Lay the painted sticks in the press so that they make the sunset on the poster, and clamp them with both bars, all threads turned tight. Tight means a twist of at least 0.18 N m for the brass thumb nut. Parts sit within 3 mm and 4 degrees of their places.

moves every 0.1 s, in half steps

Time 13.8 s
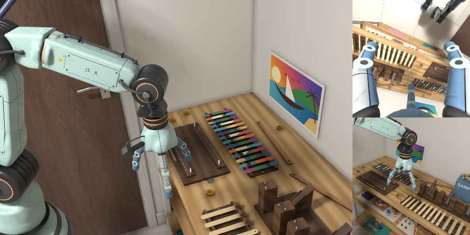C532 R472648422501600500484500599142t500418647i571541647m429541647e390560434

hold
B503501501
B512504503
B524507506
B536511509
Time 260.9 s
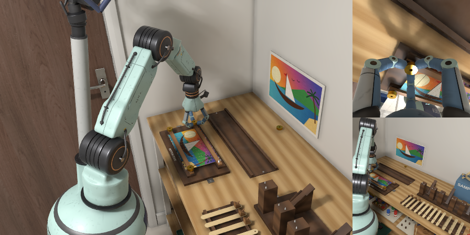C532 R495718578500600501517501401020t500482632i516509632m484508632e466598520

R500500500500602500500t500499500i501500500m499500500
R500500500500564500500t500497500i503501500m498501500
R500500500500522500500t500495500i504502500m496502500
R500500500500504500500
hold
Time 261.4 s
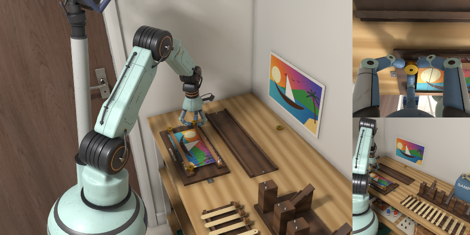C532 R495718578500600501478501403030t500477632i520510632m480510633e466598520

R500500500500492500500i501501500m498501500
R500500500500454500500i501501500m499501500
R500500500500412500500t500499501i501501500m499501500
R500500500500392500500m500501500
R500500500500390500500
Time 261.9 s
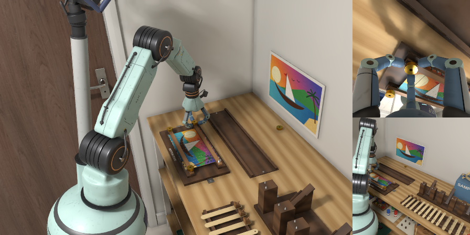C532 R495718578500600501542501409033t500475633i521512632m479512633e466598520

R500500500501388498500i500501500
R500500500501388498500
R500500500500390500500
R500500500500390500500
R500500500500390500500
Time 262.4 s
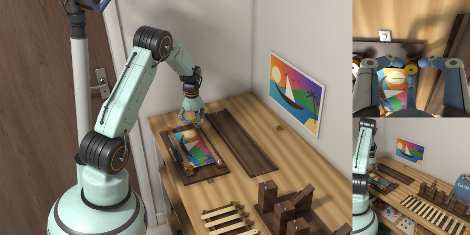C532 R495718578500600501600500492033t500475633i521512632m479512633e466598520

R500500500500390500500
R500500500500392500500
R500500500500390500500
R500500500500388500500
R500500500500390500500
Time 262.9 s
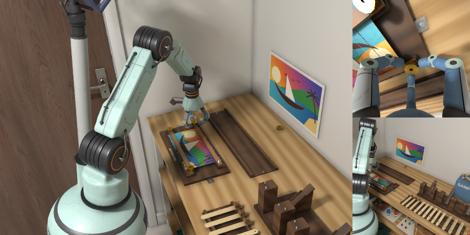C532 R495718578500600501558500582033t500475633i521512632m479512633e466598520

R500500500500388500500
R500500500501390498500
R500500500501388498500
R500500500500388500500
R500500500498390499500
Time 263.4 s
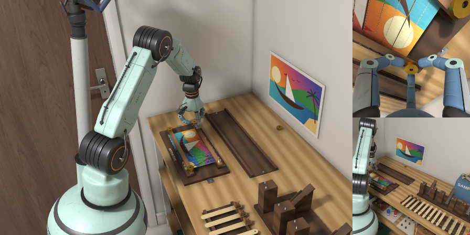C532 R495718578500600501458499591033t500475633i521512632m479512633e466598520

R500500500500390500500
R500500500500390500500
R500500500500390500500
R500500500500390500500
R500500500501390498500
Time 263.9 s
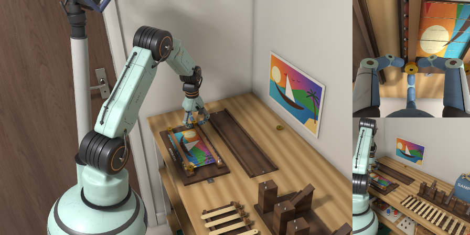C532 R495718578500600501400500508033t500475633i521512632m479512633e466598520

R500500500501390498500
R500500500500390500500t500505500i496498500m504498500
R500500500500390500500
R500500500500398500500t500505500i496497500m504498500
R500500500500436500500t500504500i496497500m504497500
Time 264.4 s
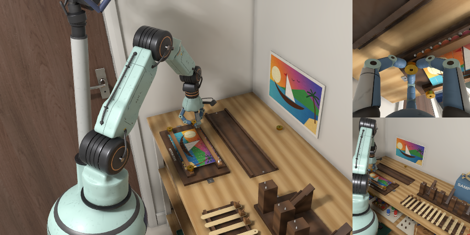C532 R495718578500600501437500422025t500480633i517510632m482510633e466598520

R500500500500478500500t500499500i496497500m504497500
Ri499500500m501500500
Rt500503497i495497496m506498496
R502500501500508500500t500508495i490494492m511495492
R502500501500546500500t500511494i486492490m515492489
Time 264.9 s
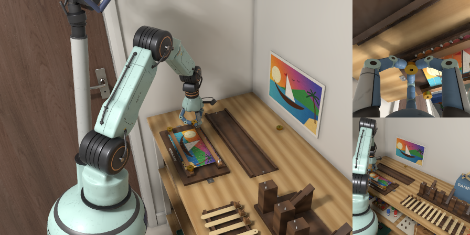C532 R495718578500600500435500424021t500481632i516509632m484509632e466598520

R500500500500588500500
R500498500500608500500t500508495
R500498500500608500500m513493491
R500498500500610500500
R500498500500612500500
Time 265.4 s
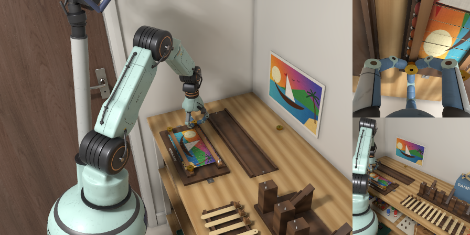C532 R495718579500600501401500514020t500482631i516509632m484508632e466598520

R500498500500610500500
R500498500500612500500
R500498500500612500500
R500498500499610502500
R500498500500610503500
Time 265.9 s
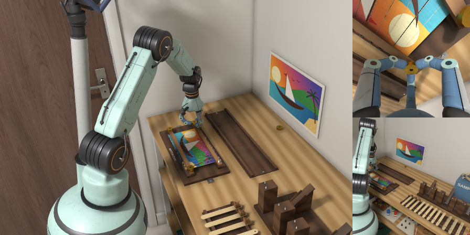C532 R495719578500600500462500593020t500482631i516509632m485508632e466598520

R500498500500610500500
R500498500500612500500
R500498500500612500500
R500498500500610500500
R500498500500612500500
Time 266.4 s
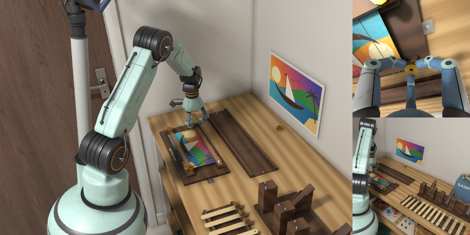C532 R495719578500600500561499579020t500482631i516508632m484508632e466598520

R500498500500610500500
R500498500500612500500
R499498502500612500500i486494491m513494492
R500498503500610500500
R502498501500610500500
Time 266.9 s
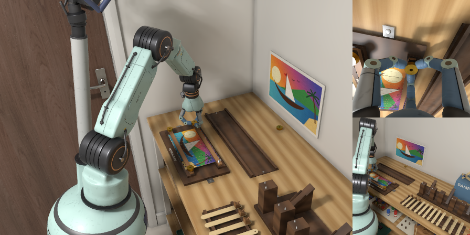C532 R495719578500600500599500486020t500482631i515509632m484508632e466598520

R502498501500610500500
R502498501500610500500
R502498501500610500500
R502498501500612500500
R502498501500610500500t500506496i490495493m511496493
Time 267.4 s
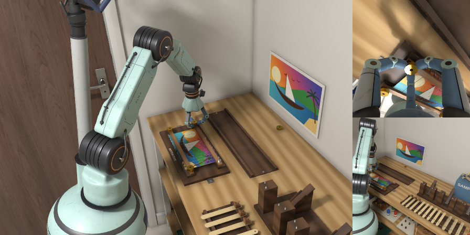C532 R495719578500600500537500407020t500482631i515509632m484508632e466599520

R502498501500610500500t500502499i496498498m504498498
R502498501500602500500t500499500i501500500m499500500
R500498500500564500500t500497500i502501500m497501500
R500498500500522500500t500495500i504502500m496502500
hold
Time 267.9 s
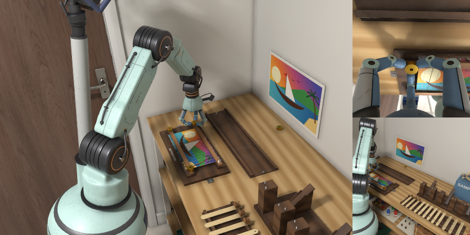C532 R495718579500600501478501402028t500478632i518511632m481510633e466598520

Rm497502500
R500498500t500496500i504503500m496503500
R500484500t500495501i505503500m496503500
R501468498500498500500
R511452496500484500500m498502500
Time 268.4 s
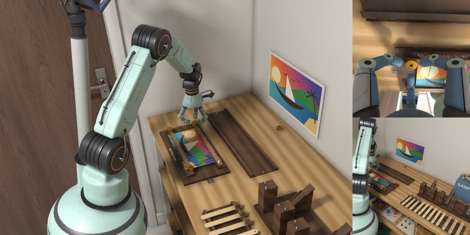C532 R495713578500600501481501402040t500472633i524514632m476513633e465596518

R524444496500466500500
R541460495498444499500
R553484492498424499500
R559498491500416500500
R559500491500416500500
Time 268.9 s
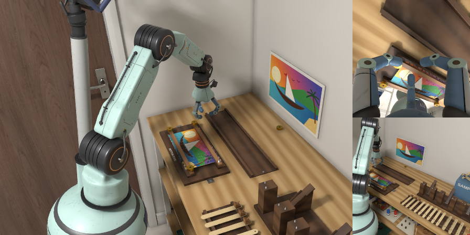C532 R508706577500600501542500409041t500471633i525514632m475514633e468596515

R556500492500418500500
R553500492500422500500
R543502494500436500500
R532502495501452498500
R517500498501474498500
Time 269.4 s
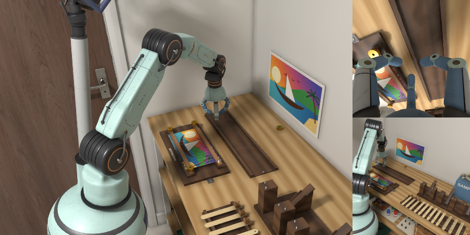C532 R520706575500600501585500448041t500471633i525514632m475514633e474600515

hold
R500500500
R500500500
B501500500
B510500500
B524500500
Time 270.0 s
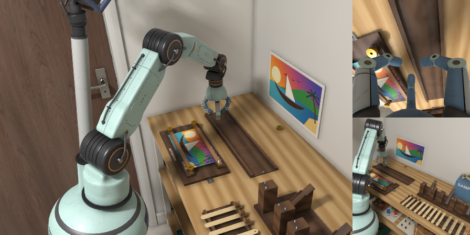C532 R520706575501600501586500449041t500471633i525514632m475514633e475600515

B535500500
B535500500
B524500500
hold
hold
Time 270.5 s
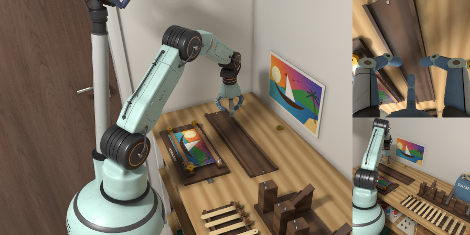C532 R535706579500600501586500449041t500471633i525514632m475514633e489600519

hold
hold
hold
hold
hold
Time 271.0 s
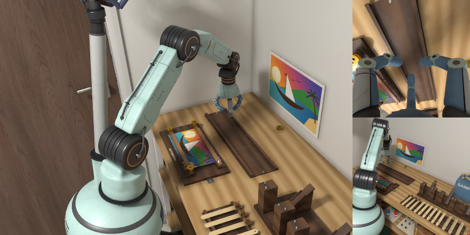C532 R534706579501600501586500449041t500471633i525514632m475514633e488600519

R515502497501492498500
R533502491500484497500
R553504486500476497500
R567506485500470497500
R575506481500466497500
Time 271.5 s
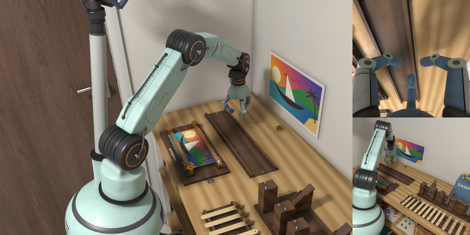C532 R547707576502600501594498467041t500471633i525514632m475514633e493604519

R576506480501464496500
R578504481501464496500
R578506481499464494500
R579506482499464494500
R579506482498462496500
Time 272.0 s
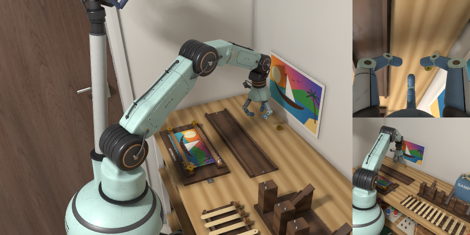C532 R568708570506600502600494501041t500471633i525514632m475514633e502613517

R578506481498464496500
R575508481498464496500
R570524485500466497500
R560544487500472497500
R536552491500484497500
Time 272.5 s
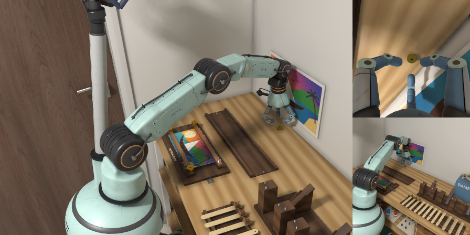C532 R586716566507600503595493531041t500471633i525514632m475514633e512630517

R513546497
R502526501
R500508500
R500500500500500500500
hold
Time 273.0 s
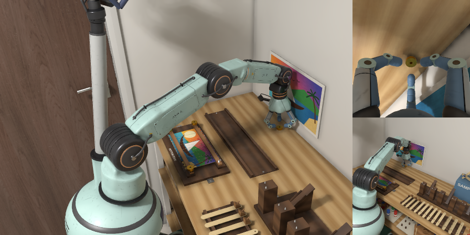C532 R587720566507600503595492532041t500471633i525514632m475514633e513635518

hold
R500514500
R500528500
R501530498
R501522498498500499500
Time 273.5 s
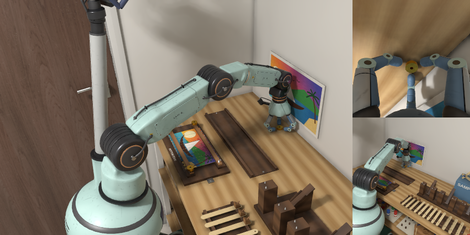C532 R587726566507600502595492532041t500471633i525514632m475514633e514637518

R502510501
hold
hold
Rt500506500i496498500m505497500
hold
R500502500i496498500
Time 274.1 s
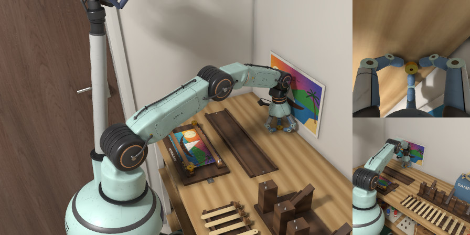C532 R587726566508600502595492532037t500474632i523514632m477513633e514638518

Rt500503500i496498500m505497500
Ri496498501m505497500
Rt500502501i496497501
Rt500503500i496497500m505497499
Rt500503500i495497499m505497499
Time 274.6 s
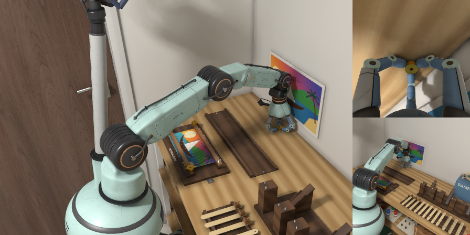C532 R587726566508600502595492532024t500479633i517510633m484509633e514638518

Rt500499500i498499499m501499499
Rt500501498i496498497m504498497
Rt500502498i495497496
Rm505498497
Ri496498498
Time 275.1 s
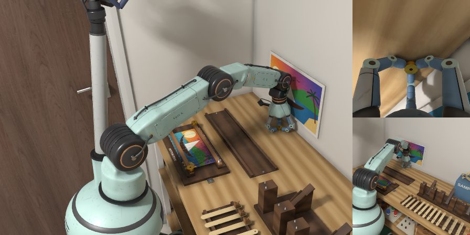C532 R587726566508600502595492532022t500479632i516509632m484508632e514638518

hold
hold
R500482500
R498460499500498500500
R492436494500490500500
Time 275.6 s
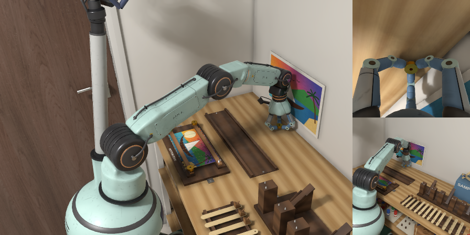C532 R587722566508600502594492532022t500479632i517509633m485508632e513635518

R482424488499478502500
R457442470496450502500
R434472451494420501500
R422490441493406499500
R420496440492404501500
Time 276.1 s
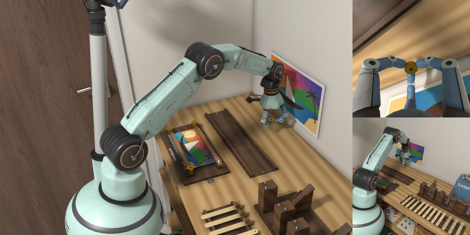C532 R574710556507600502563494577022t500479632i517509633m485508632e505611510

R422500441493404502500
R422500441495404503500
R422500441495404503500
R422500441493404502500
R420500442493404502500
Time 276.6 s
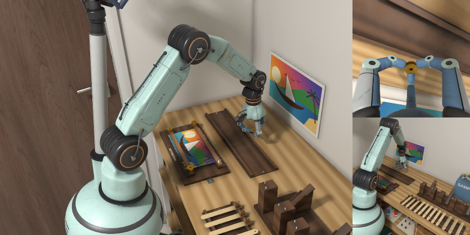C532 R552710540505600502477499597022t500479632i517509633m485508632e494593501

R420498442495402503500
R423498442496402505500
R423500442497404503500
R422500441497404503500
R420498440496402502500
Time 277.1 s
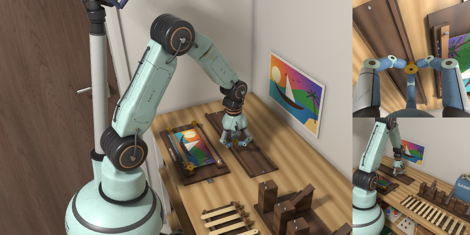C532 R530710524502600501409501541022t500479632i517509633m485508632e483582492

R425500443496406502500
R428502449499412502500
R445508460499432502500
R463512472499454502500
R483508489499478502500
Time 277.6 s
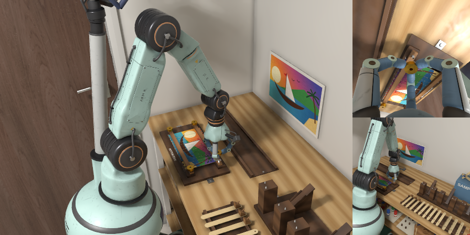C532 R514712512501600500404501472022t500479632i517509633m485508632e474576486

hold
hold
hold
hold
R507510495
R509518492i496497497
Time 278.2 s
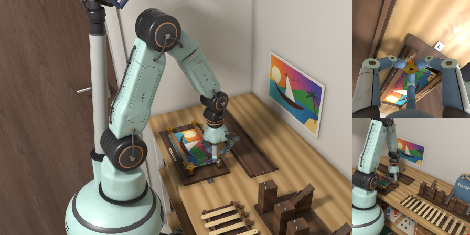C532 R514713511501600500405501469022t500479632i517509633m485508632e475577486

R507516495
R503510497
R500508500
R500506500
R500506500
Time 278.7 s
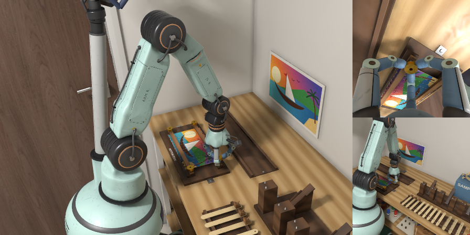C532 R515716510501600500405501469022t500479632i517509632m485508632e478578487

R500506500
R500508500
R500508500
hold
hold
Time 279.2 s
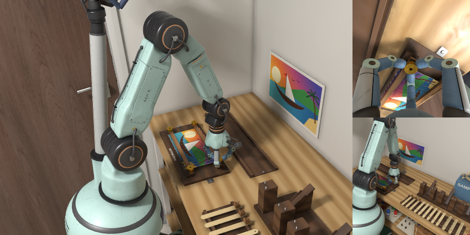C532 R515718510501600500405500469022t500479632i517509632m485508632e479579488

hold
R502500501500548500500t500505497i492496496m507497496
R502500501500598500500t500509495i488493492m511494492
R502500501500614500500t500510494i486493491m512493491
R502500501501616498500
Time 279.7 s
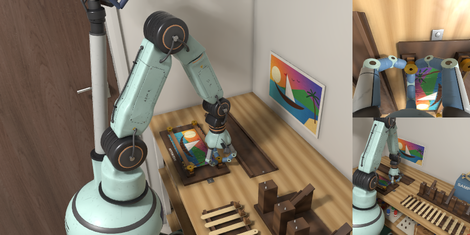C532 R515718511500600500404500526020t500480632i516508632m486508631e480579488

R502500501501618498500m512493492
R500500500500618500500
R500500500500618500500
R500500500500618500500
R500500500500618500500
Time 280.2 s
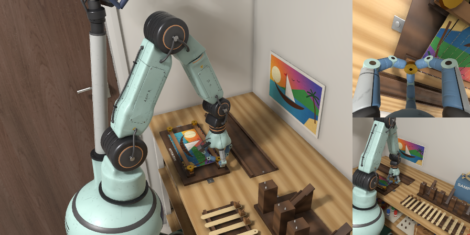C532 R515718511501600500492500600020t500480631i516508632m485507631e480579488

R500500500500618500500
R500500500500618500500
R498500499500618500500
R498500499500618500500
R497500500500618500500
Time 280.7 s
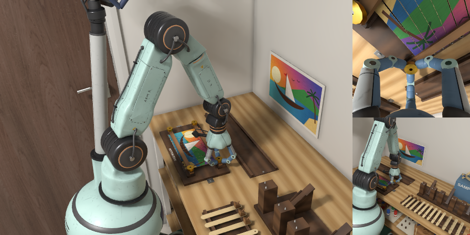C532 R515718510501600500586500551020t500481631i516509632m485507631e480580488

R499500502500618500500
R499500502501618498500
R499500502501618498500
R499500502500620500500i488492492m513495492
R499500502500616500500
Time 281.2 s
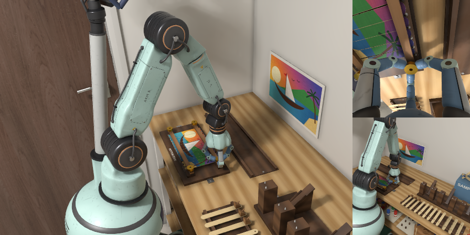C532 R515718510501600500589499455020t500481631i516509632m485507631e480580488

R499500504500618500500
R499500504500618500500
R500500503500618500500
R500500503500618500500
R502500504500620500500t500506496i490494494m510495494
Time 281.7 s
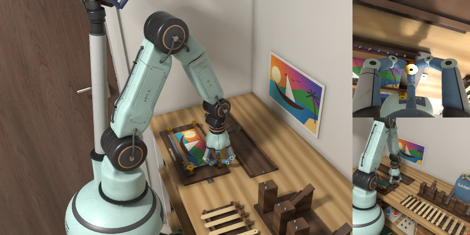C532 R515718510500600500499500400020t500481631i516509632m486508631e480580488

R503500503500618500500t500502499i496498498m504498498
R503500503500608500500t500499500i501500500m499500500
R503500503500568500500t500497500i502501500m498501500
Rt500495500i504502500m496502500
R500502500500504500500
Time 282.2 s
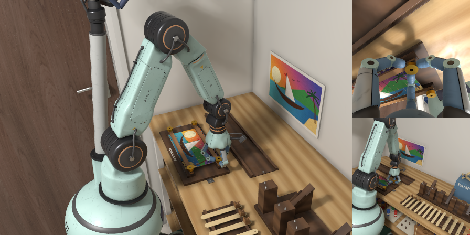C532 R515718510500600500431500427028t500477631i519510632m482510632e480580488

R500500500t500499500
Rm498502500
R500500500500492500500t500500501i501501500m498502500
R500500500500454500500
R500498500501412498500
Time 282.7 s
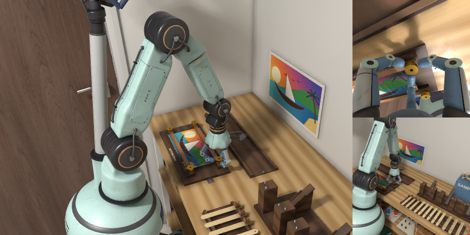C532 R515718510500600500451500413032t500476632i521512632m479512632e480580488

R500498500501394498500
R500500500500392500500
R500500500500388500500
R500500500500390500500
R500500500500390500500
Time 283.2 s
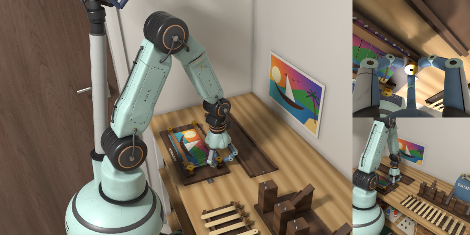C532 R515718510500600500550500413033t500476632i521512632m479512632e480579488

R500500500500390500500
R500500500500390500500
R500500500500392500500
R500500500500390500500
R500500500500390500500
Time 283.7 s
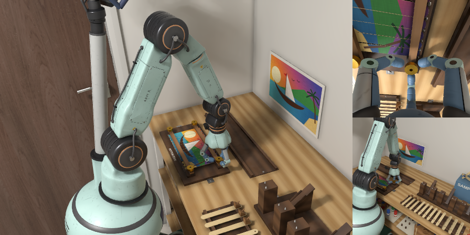C532 R515718510501600500600499500033t500476632i521512632m479512632e480579488

R500500500500390500500
R500500500500390500500
R500500500500390500500
R500500500499390502500
R500500500499390502500
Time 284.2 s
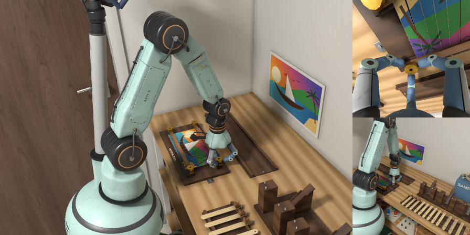C532 R515718510500600500551500586033t500476632i521512632m479512632e480579488

R502500501500390500500
R500500500500390500500
R500500500500390500500
R500500500500390500500
R500500500500390500500
